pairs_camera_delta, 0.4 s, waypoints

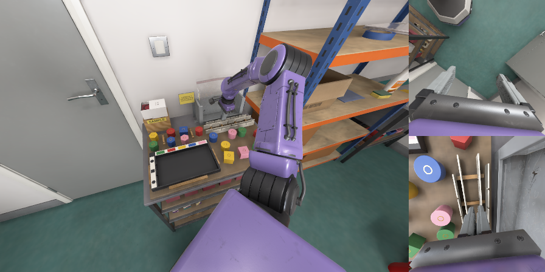R 114 -115 826, -6 59 80, -40 -75 52, 8. L -548 301 100, 0 69 73, -64 56 -53, 94. Base. Head -50 47. Camera 1379, 0 -69 -73

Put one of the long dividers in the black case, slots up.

R: position x=+33 y=-16 z=+59 rotation rx=+1.6 ry=+4.4 rz=+4.8 grip=+1 | L: position x=+0 y=+0 z=+0 | base forward=+0 left=+0 turn_left=+0.0
